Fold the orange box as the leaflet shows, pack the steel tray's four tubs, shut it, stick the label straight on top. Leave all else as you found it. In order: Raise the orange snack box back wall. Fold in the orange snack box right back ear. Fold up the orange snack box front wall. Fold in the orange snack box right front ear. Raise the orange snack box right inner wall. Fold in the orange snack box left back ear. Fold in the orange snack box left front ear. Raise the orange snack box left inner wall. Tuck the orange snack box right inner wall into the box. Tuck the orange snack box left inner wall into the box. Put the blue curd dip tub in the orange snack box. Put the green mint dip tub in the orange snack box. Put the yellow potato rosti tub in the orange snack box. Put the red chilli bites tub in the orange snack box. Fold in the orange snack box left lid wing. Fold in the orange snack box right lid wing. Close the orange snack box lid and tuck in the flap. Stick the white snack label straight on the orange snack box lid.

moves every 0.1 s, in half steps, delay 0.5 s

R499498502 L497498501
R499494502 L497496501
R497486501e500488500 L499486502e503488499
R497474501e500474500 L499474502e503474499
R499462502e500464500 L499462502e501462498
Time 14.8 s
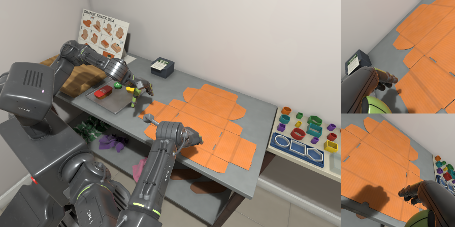C545 R519652349500600499562501578096t515488623i521606624m504606625r487607622l472604602e482612258 L475651415499600500437500422096t515512623i521394624m504394625r487393622l472396602e398612443

R499452502e500460500 L497454501e501458498
R497444501e500456500 L497446501e502454496
R497450501e500458500 L497450501e501454498
R499458502e500460500 L499456502e501458498
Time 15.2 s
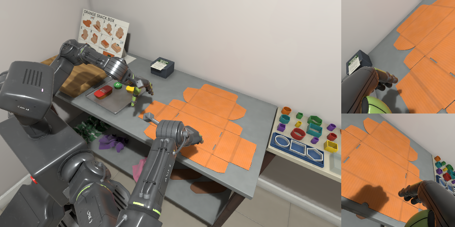C545 R519650349500600499562501578096t515488623i521606624m504606625r487607622l472604602e482611259 L475649415499600500437500422096t515512623i521394624m504394625r487393622l472396602e398611443

R499460502e500462500 L499460502e503460499
R497456501e501462498 L500458500e503460499
R497456501e501460498 L498456499e503458499
R497456501e500458500 L497458501e501458498
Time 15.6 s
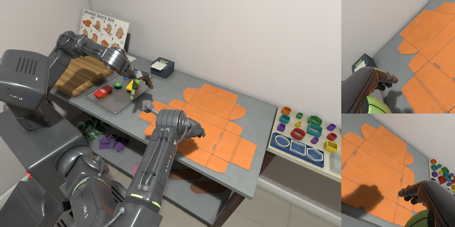C545 R519639349500600499562501578096t515488623i521606624m504606625r487607622l472604602e482603259 L475639415499600500437500422096t515512623i521394624m504394625r487393622l472396602e398602443

R497458501e500460500 L497460501e500460500
R497460501e501462498 L497460501e503460499
R499458502e501460498 L497458501e503458499
R499456502e500458500 L497456501e501456498
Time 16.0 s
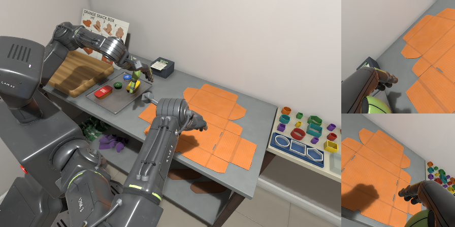C545 R519632349500600499562501578096t515488623i521606624m504606625r487607622l472604602e482594259 L475631415499600500437500422096t515512623i521394624m504394625r487393622l472396602e398593443

R497458501e500460500 L497458501e501460498
R497460501e501462498 L497460501e503462499
R498466499e501464498 L497466501e504462502
R498476499e502472496 L497478501e502472501
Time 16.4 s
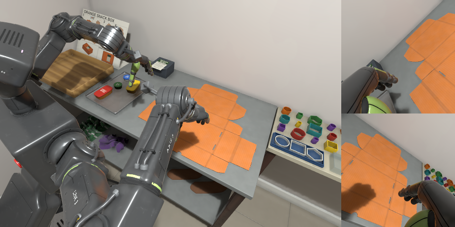C545 R519623349500600499562501578096t515488623i521606624m504606625r487607622l472604602e482585259 L475622415499600500437500422096t515512623i521394624m504394625r487393622l472396602e398584443

hold
hold
hold
hold
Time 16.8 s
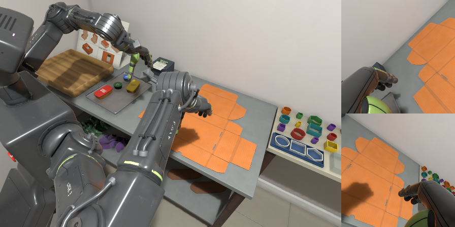C545 R519613350500600499562501578096t515488623i521606624m504606625r487607622l472604602e482576259 L475612415499600500437500422096t515512623i521394624m504394625r487393622l472396602e398575443

hold
hold
B499496501
B496489503
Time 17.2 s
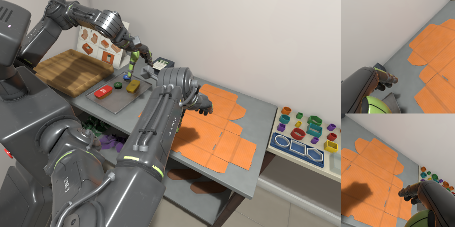C545 R519612349500600499562501578096t515488623i521606624m504606625r487607622l472604602e482572258 L475611415499600500437500422096t515512623i521394624m504394625r487393622l472396602e398572443

B494480505
B492473506
B490466508
B488460509
B486455511
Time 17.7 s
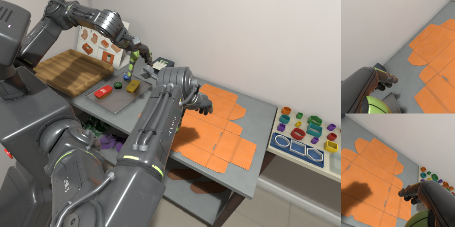C545 R519611349500600499562501578096t515488623i521606624m504606625r487607622l472604602e483572258 L475611415499600500437499422096t515512623i521394624m504394625r487393622l472396602e398572443

B485450512
B484447513
B483443513
B483441514
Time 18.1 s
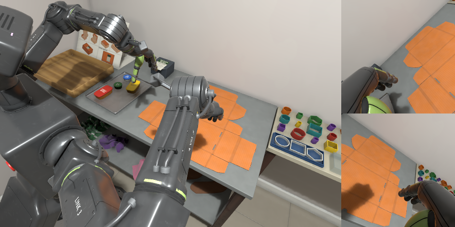C545 R527611341500600499561501580096t515488623i521606624m504606625r487607622l472604602e491572250 L481611406499600500439500421096t515512623i521394624m504394625r487393622l472396602e403572433

B483440514
B483441514
L496498503 B483442514
B483445514
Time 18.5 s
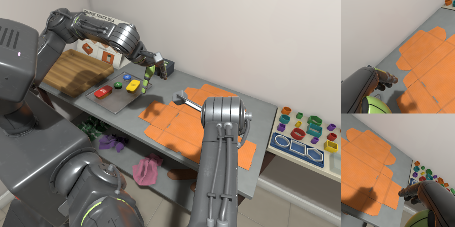C545 R538611329500600499558501581096t515488623i521606624m504606625r487607622l472604602e507572235 L490611392499600500441500419096t515512623i521394624m504394625r487393622l472396602e413572415

B484449512
B485452511
B487456510
B489463509
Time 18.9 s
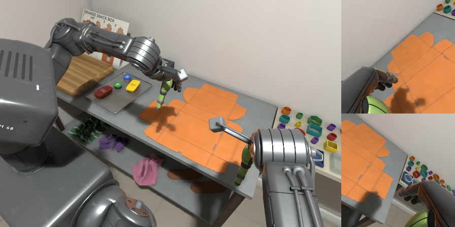C545 R556612310500600499554501584096t515488623i521606624m504606625r487607622l472604602e526572218 L506611372499600500445500416096t515512623i521394624m504394625r487393622l472396602e425572394

B491469508
B493476506
B495484504
B497492502
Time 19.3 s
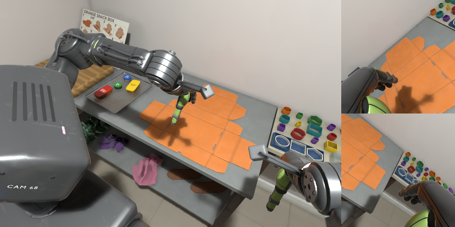C545 R570611297500600499551501586096t515488623i521606624m504606625r487607622l472604602e545572204 L517611357499600500448500414096t515512623i521394624m504394625r487393622l472396602e436572376

hold
hold
hold
hold
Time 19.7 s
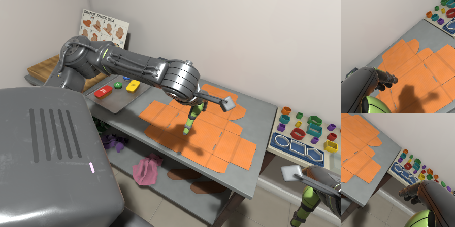C545 R579612290500600499549501587096t515488623i521606624m504606625r487607622l472604602e556572196 L525611348499600500450500413096t515512623i521394624m504394625r487393622l472396602e444572365

hold
hold
hold
hold
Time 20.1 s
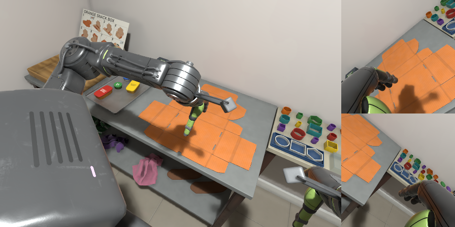C545 R579611290500600499549501587096t515488623i521606624m504606625r487607622l472604602e558572194 L525611348499600500451500413096t515512623i521394624m504394625r487393622l472396602e445572363

hold
hold
Lt505497501i500497499m500499500
Lt534476501i501487494m500492499r500497499
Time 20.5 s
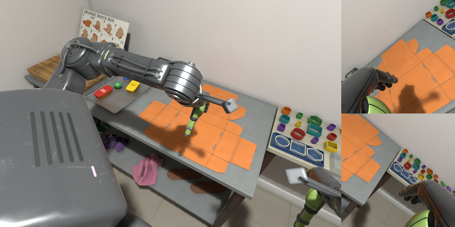C545 R580611290500600499549501587096t515488623i521606624m504606625r487607622l472604602e558572194 L525611348499600500450500413096t515512623i521394624m504394625r487393622l472396602e445572363

Lt557446489i503478488m500478495r499488496l498496497
Lt553420469i505469477m500465486r497476488l494493495
Lt515412454i504475479m500469484r496473484l491487489
Lt484434462m500480487r497481487l490484486
Lt477465480i501494493m501490491r498490492l494489489
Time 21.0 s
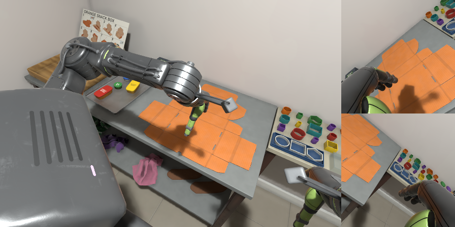C545 R579611290500600499549501587096t515488623i521606624m504606625r487607622l472604602e558572194 L525611348499600500450500413096t516511623i521394624m504394625r487393622l472396602e445572363

Lt485488494i501496495m501493493r499491491l497494493
Lt493496498l499497496
R499506517510492498500t500504501i500498501m500499500r500499500l500499500 L495520515501506498500m500497497l499496495
R500520547524480496500t500508502i500496501m500498500 L489556543504518495500
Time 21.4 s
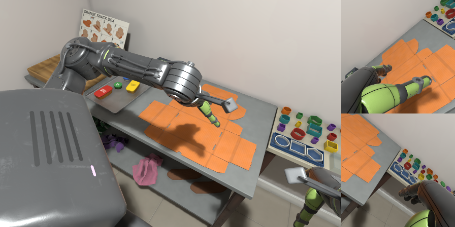C545 R579611290500600499549501587096t515488623i521606624m504606625r487607622l472604602e558572194 L525611348499600500451500413066t579447605i525368609m504364617r486375614l469393601e445572363

R500530571536470495500t500503501i500498501m500499500r500498500l500499501 L485584566508526493500l499496495
R501532578539466492500t500498500m500498500l500498502 L485592570506528492500
R502534576539466492500t500498499m500498500r500498500l501497502 L485594570506528492500e437570541
R501534573539468492500t500499500i500499500l500499501 L484592568506528492500e436570534
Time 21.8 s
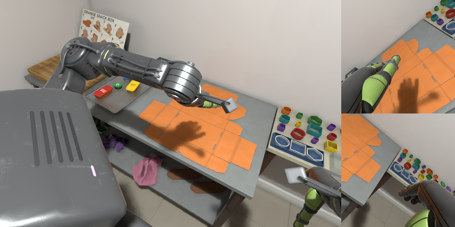C545 R579611290500600499549501587096t515488623i521606624m504606625r487607622l472604602e558572194 L525611348499600500450500413028t557397575i526361602m505348603r483356599l461382591e445572363

R501534573541468493500t500501500i500498500m500498500r500498500l499500500 L482592567508528493500e436570528
R503534574541466493500m500498500l500501500 L482592567509528491500e438566520
R504534568536470493500t500504501i500498501m500499500r500498500l500499500 L485582561506526492500e443562513
R502526556529476494500t500501500i500499500m500498500r500498500 L487566551505520494500e459552507
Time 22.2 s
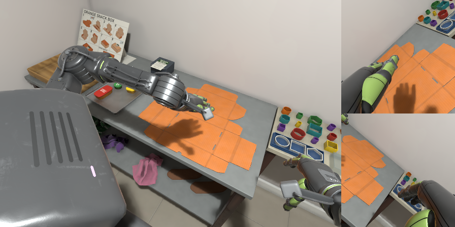C545 R580617304502597522530478593096t515492624i521603625m504605625r488605622l472603603e567585195 L523627360504600504437505423028t555396574i526361602m505346602r483355597l461380588e435584373

R501520545525480494500 L490554541505516494500e470538504
R499518539522482495500t499500500m500499500r500498500l500501500 L488550534504516495500
R500514529517486497500t500508501i500502499m500498500l500500501 L490536526502510496500
R499508522512490497500t500501500l500501500 L493524515502506496500
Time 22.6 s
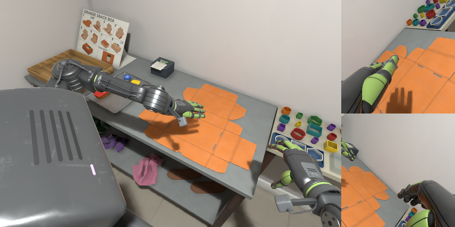C545 R581625321497587550505450587095t515492624i521601625m504602625r488603622l472600605e576599202 L521647375511599507422513439028t555396574i526361602m505346602r483355597l461379588e422599379

R499506517509494495500i500503498l500499501 L496520509
R498506514508494497500i500504498 L497520507501502498500
R497504516510492498500i500504498 L497520507501504498500
R496504518510492498500e506528520 L496520509
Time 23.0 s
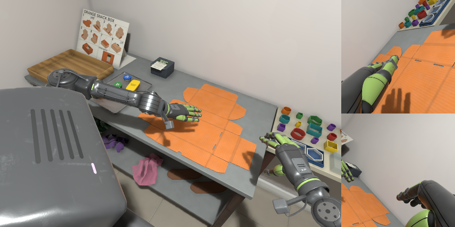C545 R581630333490576565490434575090t515493624i521596627m504600625r488600622l472600604e582609210 L519661384515598509415518451028t555396574i526361602m505346602r483355597l461379588e414608380

R500506515507494499500e502540519 L496520509501504498500
R501508512507494499500t500505501i500506498m500499500e502544519 L495520506
R500508513510494498500t500501500i501508498r500499500l500501499 L497520507501504498500
R502516534520486496500i501504498l500499500 L497550507
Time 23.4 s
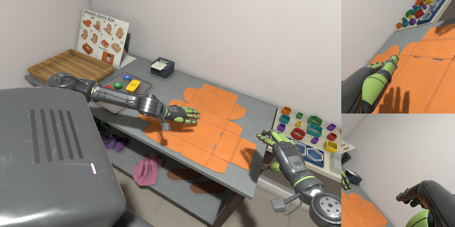C545 R582632337488571570485429569087t515495624i521595627m504599625r488600622l472600605e584613214 L519666387517598509413520454028t555396574i526360602m505346602r483355597l461379588e413611380

R503528559531474495500t500500499m500498500r500498500e492634589 L496584505
R506538573536468495500t500501500i500497499r500498500l500498501e473658624 L497576501i500497496
R506542573536468493500t500504500i499500500r500498500e456634641 L499534502
R500552562533472496500t500501500i500499500m500499500l501497502e448598635
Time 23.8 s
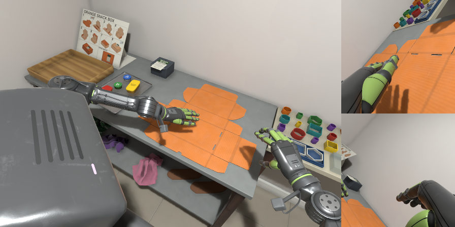C545 R582633341485567573481426564087t515495624i520595627m504599625r488600622l472599605e585620217 L518670389518598509412520456028t555396574i526360602m505346602r483355597l461379588e412614379

R496570547523480498500i500498500e444572615
R494558528512490499500l500499501e458542575 L495496496
R493524510t500499500l500501500e482516534
R497502501501500498500e498502508
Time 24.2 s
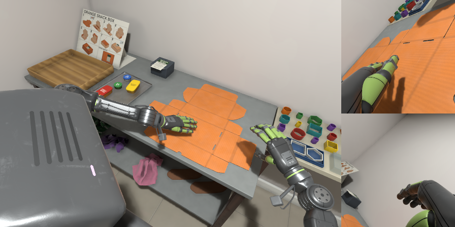C545 R583638353473551581468416543086t515497624i521598625m504597625r488598622l472598605e583644234 L518685390519598508412521458028t555396574i526360602m505346602r483355597l461379588e413623379

hold
hold
Ll500501500
hold
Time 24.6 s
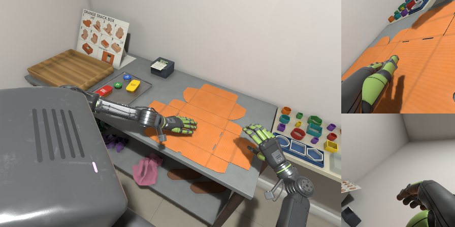C545 R583650364461537585461411521083t515498624i521596625m504596625r488597622l473596607e573661258 L518685390519598509412521458028t555396574i526360602m505346602r483355597l461379588e413623379

R496496498 L498496499
R495494497 Ll499496495
L496496498
hold
